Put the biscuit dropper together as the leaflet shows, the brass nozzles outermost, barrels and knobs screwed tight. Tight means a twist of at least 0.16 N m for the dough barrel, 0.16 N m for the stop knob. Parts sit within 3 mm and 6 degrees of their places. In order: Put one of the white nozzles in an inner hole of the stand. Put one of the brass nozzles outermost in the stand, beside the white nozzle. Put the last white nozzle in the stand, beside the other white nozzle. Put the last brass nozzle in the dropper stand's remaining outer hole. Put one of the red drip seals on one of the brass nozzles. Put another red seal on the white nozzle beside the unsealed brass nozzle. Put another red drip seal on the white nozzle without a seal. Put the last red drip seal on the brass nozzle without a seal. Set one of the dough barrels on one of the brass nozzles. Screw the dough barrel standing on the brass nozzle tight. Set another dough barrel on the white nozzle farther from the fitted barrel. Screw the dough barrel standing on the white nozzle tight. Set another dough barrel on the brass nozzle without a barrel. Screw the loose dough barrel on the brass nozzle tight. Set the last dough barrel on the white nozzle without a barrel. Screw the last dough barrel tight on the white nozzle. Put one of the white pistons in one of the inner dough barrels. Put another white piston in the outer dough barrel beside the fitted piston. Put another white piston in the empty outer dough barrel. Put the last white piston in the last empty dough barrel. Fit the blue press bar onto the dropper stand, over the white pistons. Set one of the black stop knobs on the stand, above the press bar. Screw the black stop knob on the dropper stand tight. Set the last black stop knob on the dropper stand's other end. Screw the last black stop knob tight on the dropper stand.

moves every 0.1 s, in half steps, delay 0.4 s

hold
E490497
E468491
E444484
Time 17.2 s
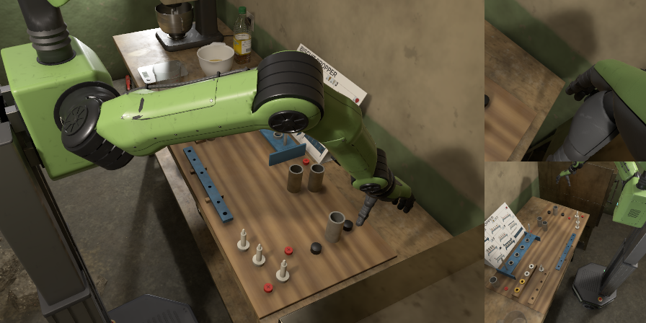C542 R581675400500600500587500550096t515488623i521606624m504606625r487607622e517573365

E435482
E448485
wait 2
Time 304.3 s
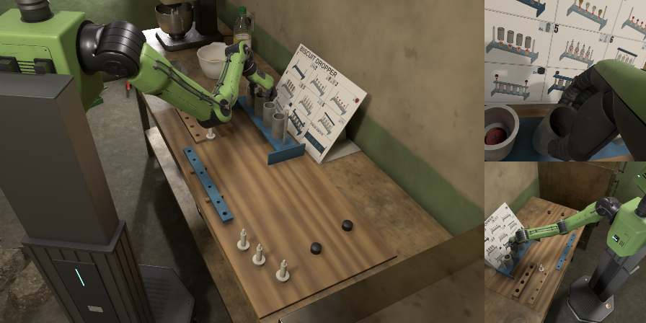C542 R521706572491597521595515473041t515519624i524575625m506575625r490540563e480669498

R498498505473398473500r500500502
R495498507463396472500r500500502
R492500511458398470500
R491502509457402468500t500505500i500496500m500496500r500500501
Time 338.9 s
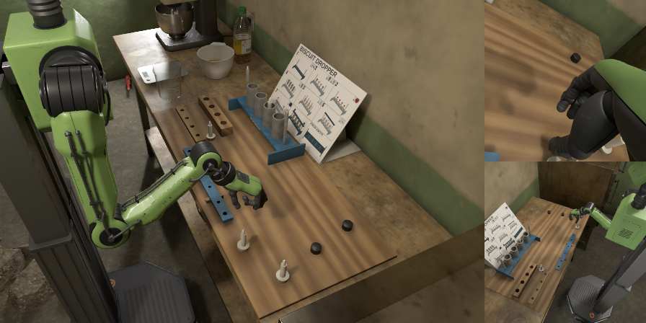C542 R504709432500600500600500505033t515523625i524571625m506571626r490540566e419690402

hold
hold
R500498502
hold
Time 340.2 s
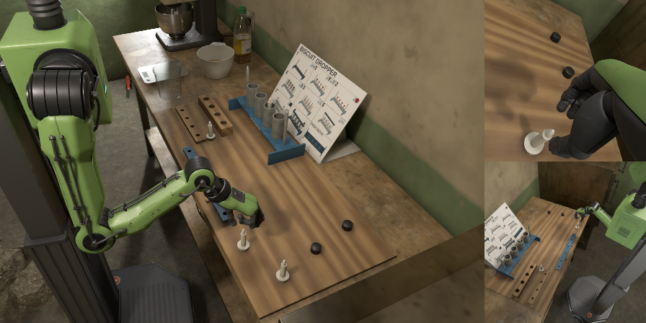C542 R503715424500600500600500499033t515523625i524571625m506571626r490540566e412690400

hold
hold
hold
hold
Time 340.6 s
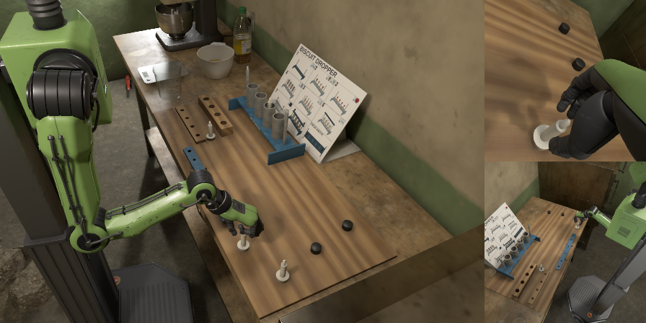C542 R503723424499600500600501501033t515523625i524571625m506571626r490540566e410690401

hold
R500500498
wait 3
Rt500510499i500492500m500491499
Rt500514499i500489500m500487499
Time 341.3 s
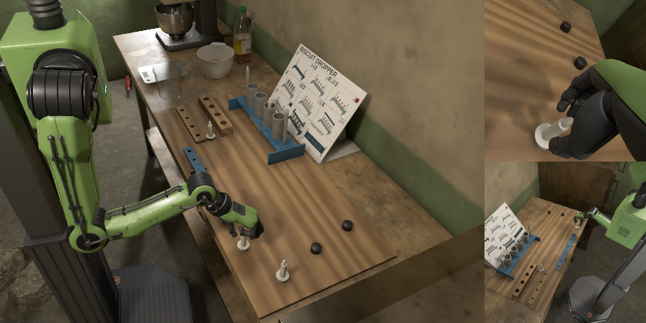C542 R503724423500600500600500501033t515523625i524571625m506571626r490540566e410690400

Rt500512500i500488500m500488500
Rt500502500i499499500m500499500
Rt501506498i499498499m500498499r500500498
Rt501512495i499496498m500496497r500500497
R502488502t501512496i499494498m500494498r500500497
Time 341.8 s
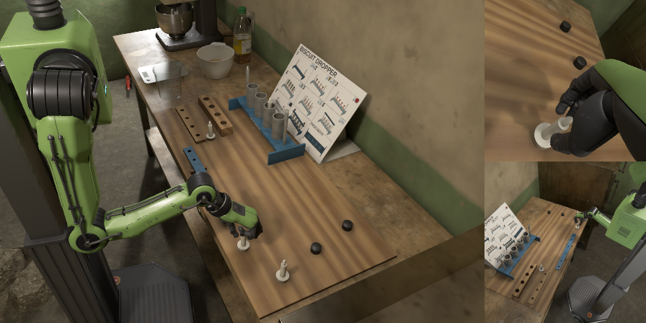C542 R503724423500600500600500501018t515531624i524564625m506563625r490540566e410690400

R505468503i499493498m500494498r500500497
R516452514r500500497
R532444528500494500500r500500497
R550438542500490500500r500500497
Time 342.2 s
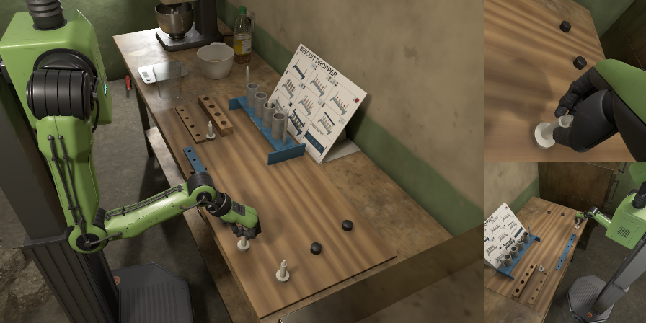C542 R503724423500600500600500501009t516536623i524561625m506559625r490540564e410690400

R566434554500486500500
R573434561500482500500r500501497
R575436562500480500500
R575438562500482500500
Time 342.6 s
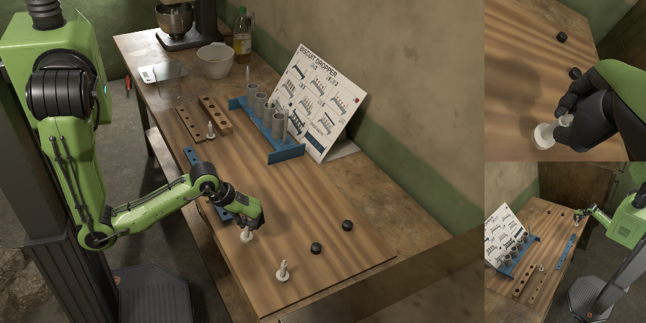C542 R506715426500600500600500502008t515537623i524560625m506559625r490540561e416691404

R573442561500482500500r500501499
R568448557500484500500
R562454552500486500500
R555458545502488498500
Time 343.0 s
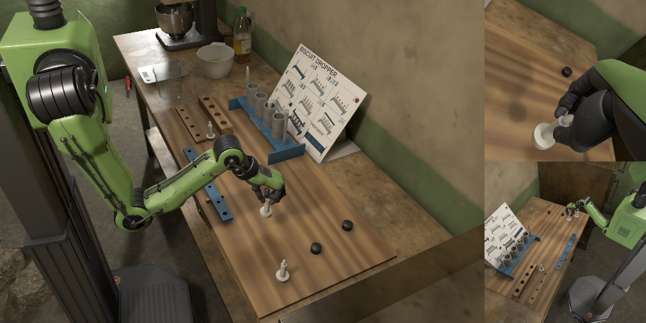C542 R524700440500600500599500516008t515536623i524560625m506559625r490541557e441687420

R546464540502490498500
R532476528
R514488514500498500500
R503498504
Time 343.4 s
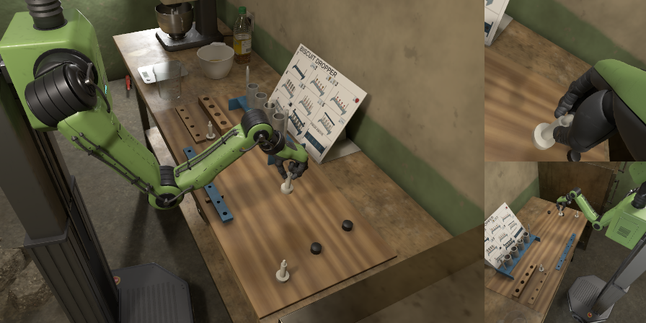C542 R538689452499600500596501528008t515536623i524560625m506559625r490542556e457678430

hold
R498500500500500498500
hold
hold
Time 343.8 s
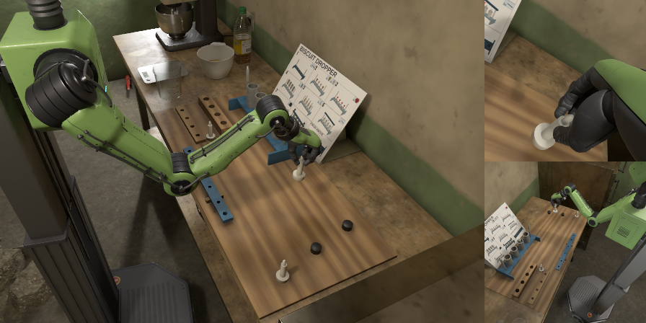C542 R544685456499600500595500531008t515536623i524560625m506559625r490542556e462675432

R500500500 B500500504
B500500515
B500500531
R500500504 B500500546
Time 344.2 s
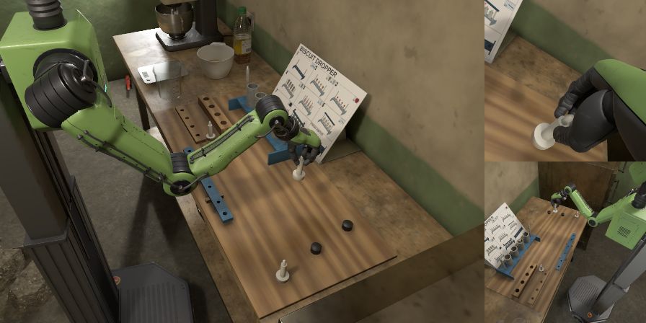C542 R544685457500600500595500531008t515536623i524560625m506559625r490542556e461675432

B500500558
R500498504 B500500566
B500500570
R498498500500500500500 B500500570
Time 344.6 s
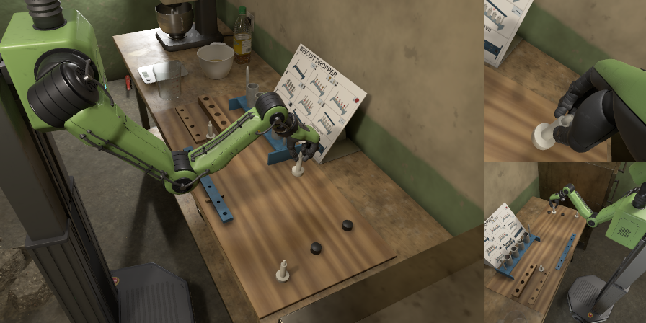C542 R543685463500600500593500535008t515536623i524560625m506559625r490542556e462675435

R498500500 B500500566
B500500557
R500500500 B500500544
B500500530
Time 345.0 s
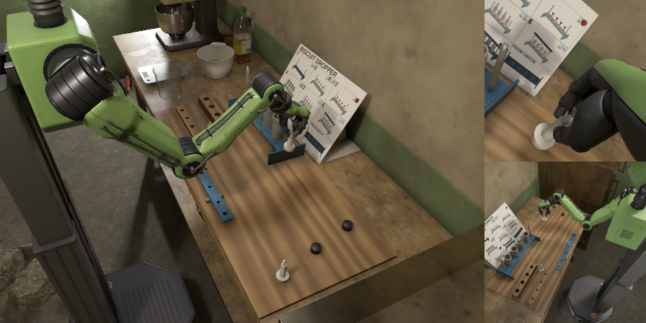C542 R538685497500600500584500555008t515536623i524560625m506559625r490542556e464675454

B500500514
R501498496
hold
hold
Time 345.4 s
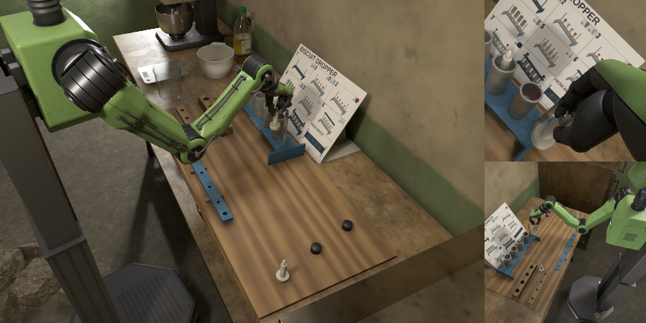C542 R529685520500600500574500567008t515536623i524560625m506559625r490542556e464675465

hold
hold
R507494517500498500500
R516488536502494499500
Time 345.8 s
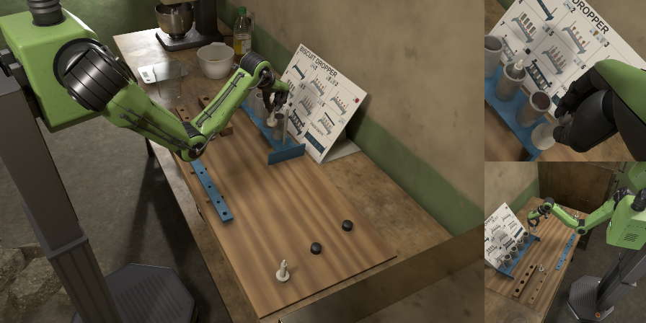C542 R528685522500600500573500568008t515536623i524560625m506559625r490542556e464675465

R524486551502492499500
R525490556502494499500
R524498553503494497500
R518506543
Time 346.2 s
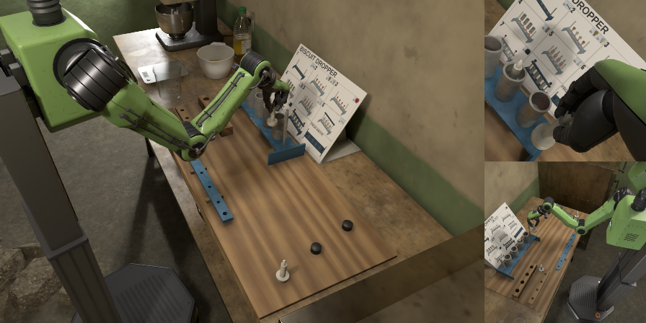C542 R530684524500600500572499569008t515536623i524560625m506559625r490542556e465673468

R510516524502498499500
R503522509
R499516502
hold
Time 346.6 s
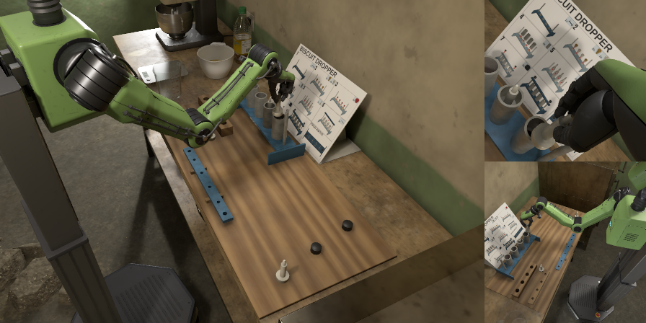C542 R535683535502600502569497572008t515536623i524560625m506559625r490542556e469666474

hold
Rm499494497r500501500
hold
R501502498
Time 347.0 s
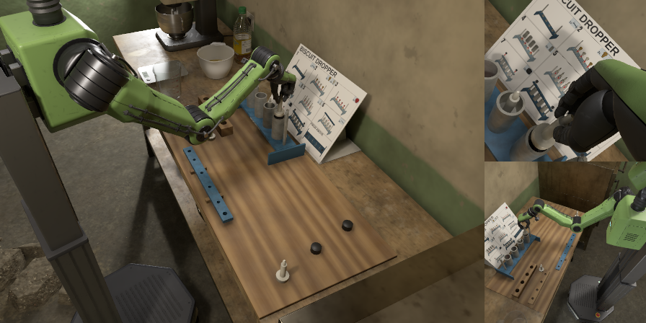C542 R536686537502600503569497573008t515536623i524560625m506559625r490542556e468667474

R501504498501498498500
R500508500
R500510500
R500512500
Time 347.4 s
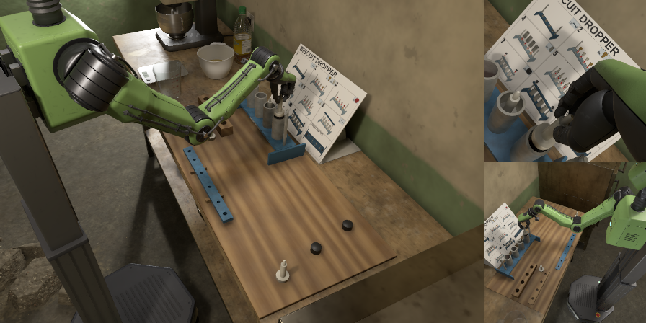C542 R536686538502600503569496573008t515536623i524560625m506558624r490543556e468667474

R500512500500500500500
R500516500
R500522500
R500528500
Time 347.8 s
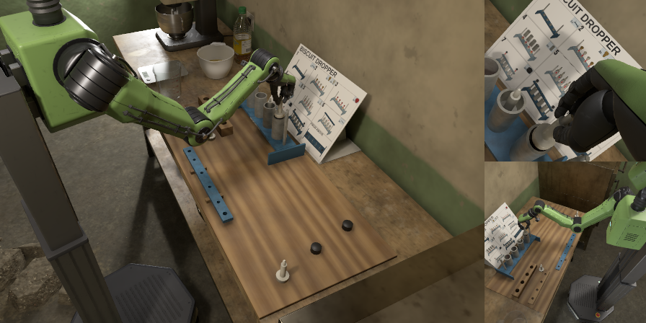C542 R536688537503600503568496573008t515536623i524560625m506558624r490543556e468668473

R500532500t500509497i499493498
R500532500
R500530500
R501524498
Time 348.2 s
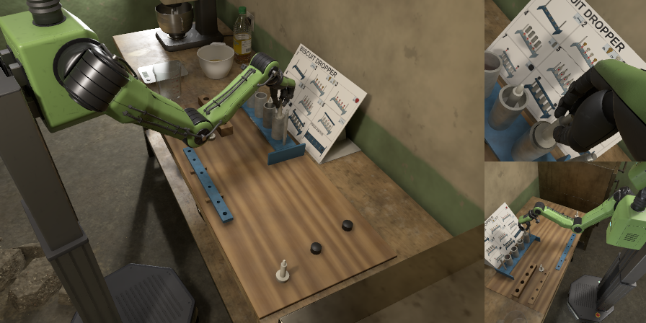C542 R536692538503600503568496573008t515536623i524560625m506558624r490543556e467669472

R501516498
R500510500
R500504500500500500500
hold
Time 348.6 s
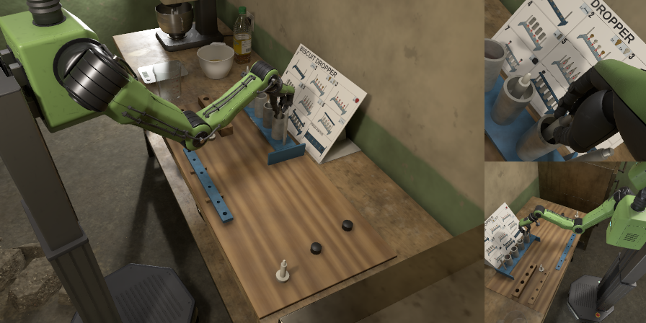C542 R536699538503600503568496573008t515536623i524560625m506558624r490543556e466670471

hold
Rt500505499i499497499m500498499
Rt500501500i500499500m500499500
Rt500499500i500502500m500502500
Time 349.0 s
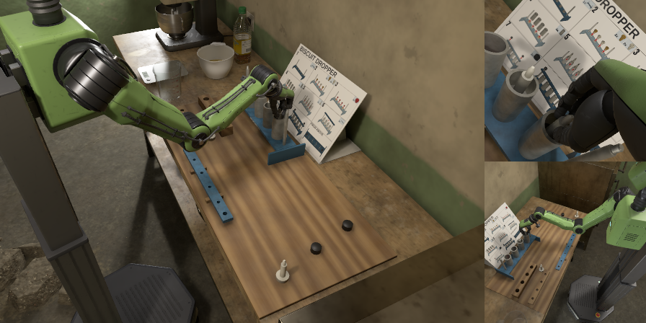C542 R536701537503600503568496573008t515536623i524560625m506558624r490543556e466671471

Rt500498500i500503500m500503500
Rt500496500i500504500m500504500
Rt500494500i500505500m500506500r500499502
Rt500494500r500499505
Rm500504500r500499505
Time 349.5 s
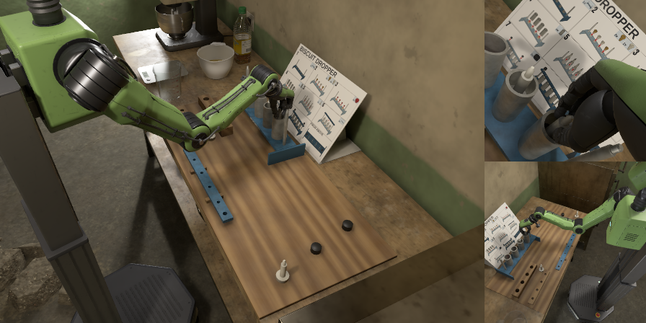C542 R536701537503600503568496573011t515534624i524561625m506560625r490543556e466671471

Rr500499506
Ri500501500r500499505
R498486499t500495500i500505500m501504500r500499504
R498462499
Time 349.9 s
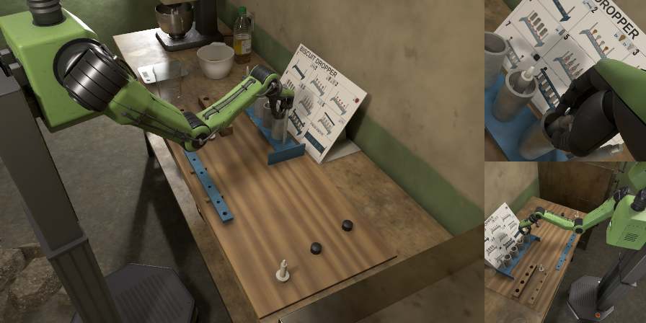C542 R536701537503600503568496573023t515528624i524566625m506566625r490542560e466671471

R499438496
R500420485500502500500
R503424455499510502500
R505450414499522502500
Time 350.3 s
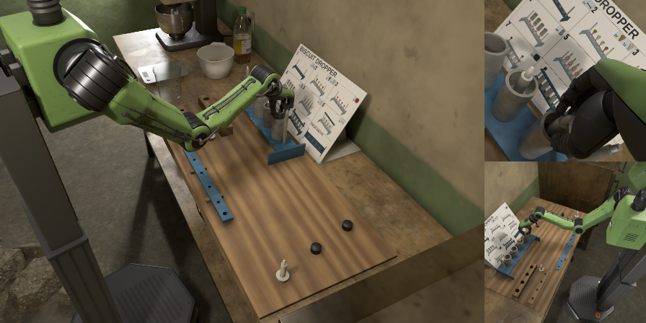C542 R536700537503600503568496573027t515526624i524568625m506568625r490541565e466671471

R506484385499530502500
R507510375499536502500
R509530375499538504500
R507542379499540504500
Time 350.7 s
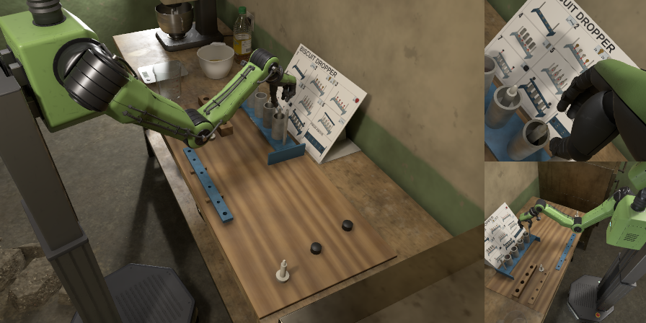C542 R536683531503600503572496569034t515523624i524572625m507571625r490540566e469670468

R507548379499542504500
R507550381499542502500
R508552383499542502500
R508554385498542501500
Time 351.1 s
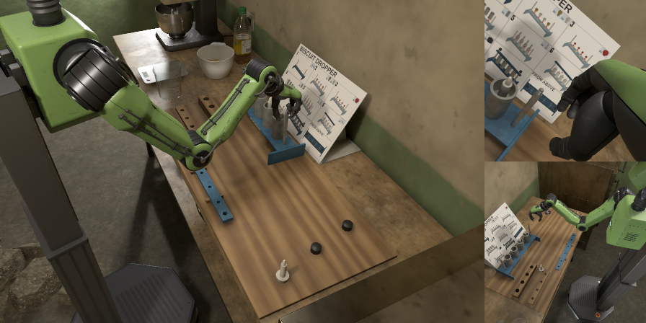C542 R537685508503600502586497551034t515523624i524572625m507571625r490540566e468677455

R507550395498538501500
R506546406498534501500
R504542418498530501500
R504538430498526499500
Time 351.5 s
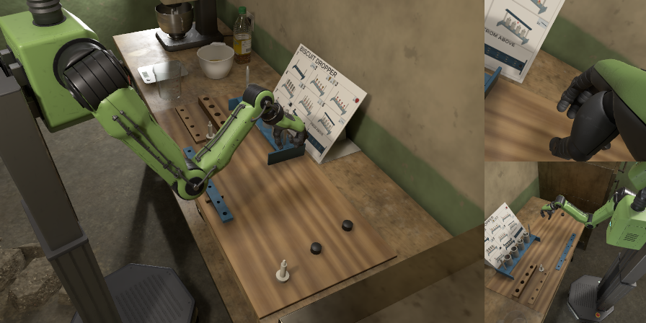C542 R539697479501600501598499518034t515523624i524572625m507571625r490540566e465682427

R502526451500518500500
R501512475
hold
hold
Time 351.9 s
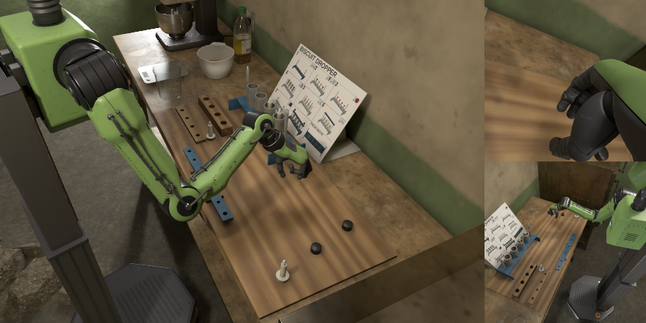C542 R539706462500600500600500495034t515523624i524572625m507571625r490540566e463682415

hold
R500498500500500500500
hold
B500500492
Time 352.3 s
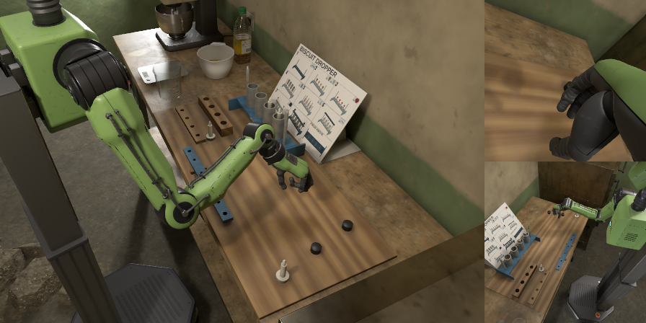C542 R540710455501600500599499487034t515523624i524572625m507571625r490540566e462681410

B500500477
B500500459
R499500496 B500500445
B500500436
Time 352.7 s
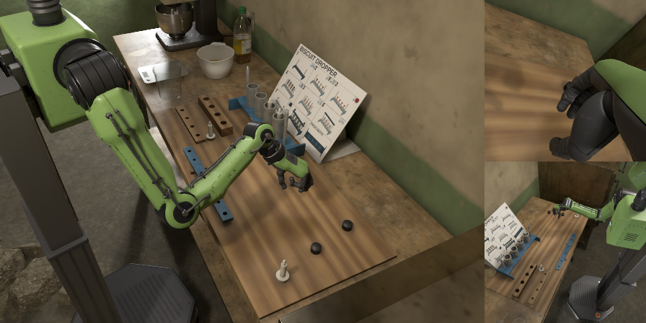C542 R540709455501600500599499487034t515523624i524572625m507571625r490540566e462681410

B500500432
R500500500500500500500 B500500432
R500500502 B500500436
B500500445
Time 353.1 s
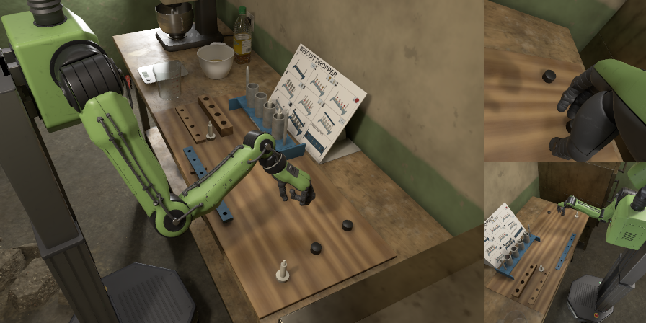C542 R539709435501600499597499474034t515523624i524572625m507571625r490540566e455681398

B500500458
B500500473
R500500502
R502500504
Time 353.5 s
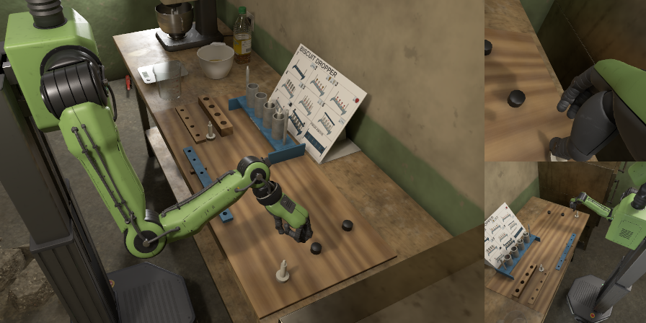C542 R532710406500600499590499456034t515523624i524572625m507571625r490540566e443681386

hold
hold
hold
R500502500
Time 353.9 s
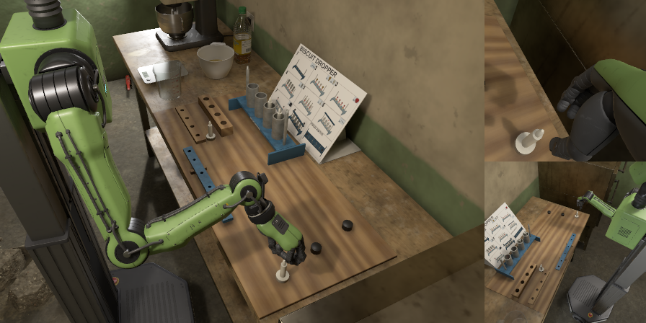C542 R528710396500600500586499450034t515523624i524572625m507571625r490540566e439681384

R501520506500494500500
R503538512500488500500
R501550508500488500500
R500552504500492500500
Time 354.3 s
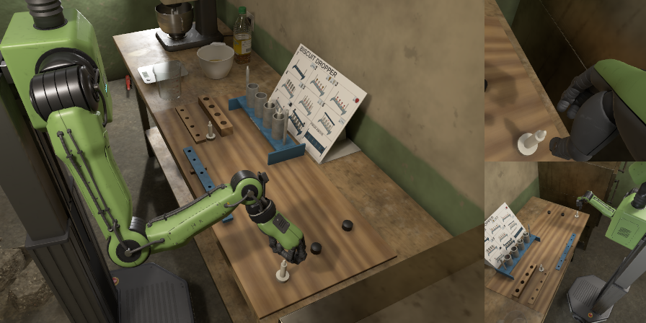C542 R529710397500600500587500450034t515523624i524572625m507571625r490540566e440681384

R498546500502494500500
R500536500500494500500
R500520500
hold
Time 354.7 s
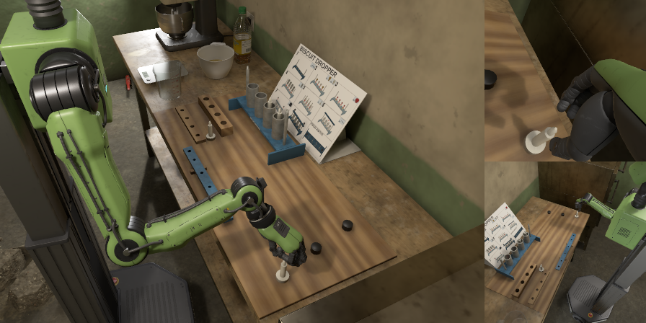C542 R529718398500600500590500456034t515523624i524572625m507571625r490540566e437683386

R500500500
hold
Rt500503500i500497500m500497500
Rt500511500i500489500m500489500
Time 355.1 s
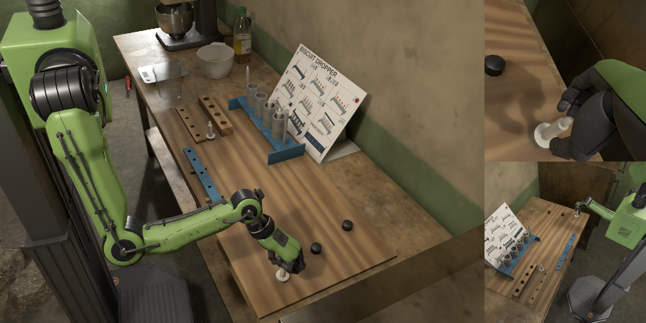C542 R529724398500600500591500459034t515523624i524572625m507571625r490540566e436683387

Ri500489500
Rt500510500i500489500m500490500
Rt500502500i500495500m500496500
Rt500498500i500498500m500499500
Rt501503499i499499499m499499499r500500499
Rt502510497i499497498m499497498r500500497
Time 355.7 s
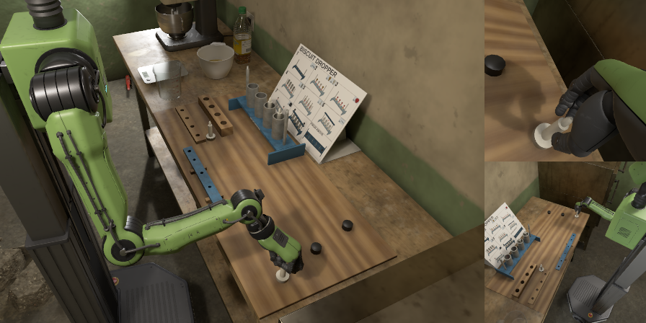C542 R529724398500600500591500459014t515532624i524561625m507561625r490540566e436683387

R500498502t502513496i499494498m499495498
R502478504500502500500m500495498r500500497
R509456509t500510497i498492498m500494498r500500497
R526440523500498500500
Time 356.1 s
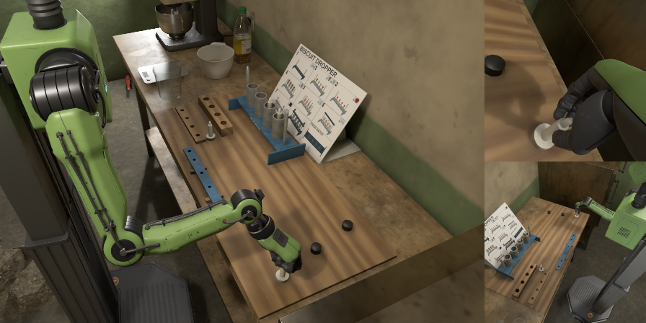C542 R529724398500600500591500459011t515533624i524559625m506558625r490541565e436683387

R546436540500492500500r500500497
R564430554500484500500t501511497
R573430563500480500500r500501497
R577430567500476500500
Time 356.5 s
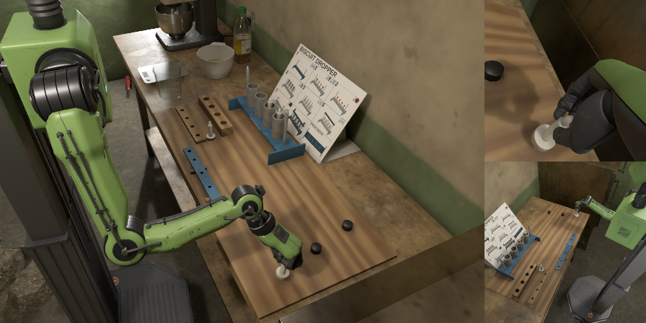C542 R531718399500600500591500459008t515535623i524558625m506557624r490541561e440683388

R577430569500476500500
R577434567500476500500r500501499
R575438565500476500500
R568444559500480500500
